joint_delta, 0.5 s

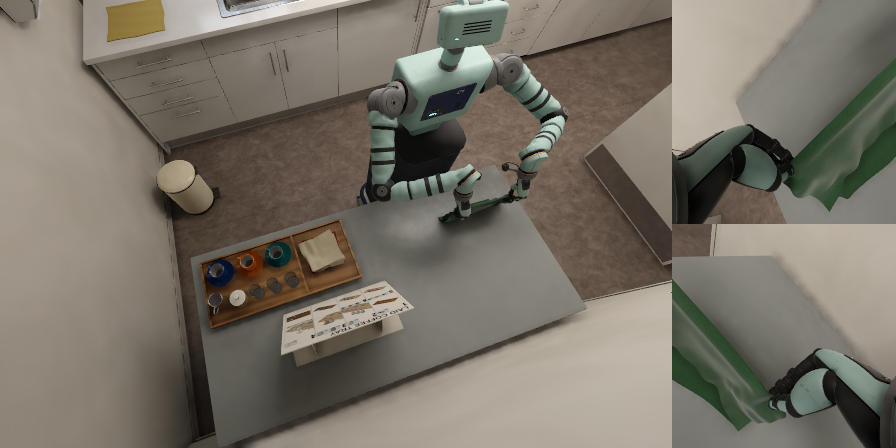R joints 48 26 -47 111 82 -133 116, 420 -50 961, -25 0 -97, 97 -1 -25, 0, tips 12 32 105, 19 40 105, 7 41 106. L joints 40 51 -41 120 82 -112 95, 422 191 959, -25 0 -97, -97 1 25, 0, tips 13 -42 101, 19 -49 106, 4 -39 101. Torso joints 321. Base. Camera 757 -658 2066, -38 12 -92, 33 94 -2

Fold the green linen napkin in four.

R507481518399455581389500t504530485i497481490m498490494 L521461495395487535427500t503485491i497521490m500501499 B500500500
